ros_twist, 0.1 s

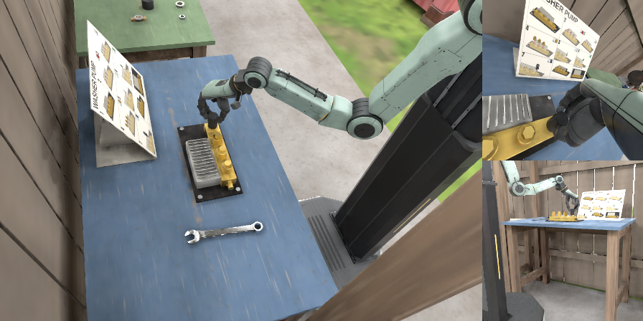R 561 -297 956, 0 1 -100, 69 -73 -1, 26, tips 18 33 148, 31 79 149, 8 78 149, -13 51 67. Base. Camera 806 488 1817, -26 -54 -80, -95 30 11

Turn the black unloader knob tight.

twist: {linear: {x: 0.000, y: 0.000, z: 0.000}, angular: {x: -0.01, y: -0.01, z: -1.18}}
gripper: {position: 0.011}
thumb: {thumb_x: 0.000, thumb_y: 0.000, thumb_z: 0.000}
index: {index_x: 0.000, index_y: 0.000, index_z: 0.000}
middle: {middle_x: 0.000, middle_y: 0.000, middle_z: 0.000}
ring: {ring_x: 0.000, ring_y: 0.000, ring_z: 0.000}
cmd_vel: {linear: {x: 0.000, y: 0.000}, angular: {z: 0.00}}
